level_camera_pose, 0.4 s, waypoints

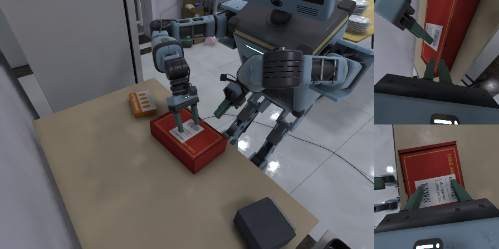R 25 579 589, 24 86 -45, -72 -15 -67, 70. L 139 573 647, -64 50 -58, 37 87 33, 12. Base. Camera 684, 2 70 72, 100 -3 0
R506645397524586455428485433070 L535643412436550442537587533012 B500500500

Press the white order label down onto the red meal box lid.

R501637403524586455428485433110 L536637407445566449549575544060
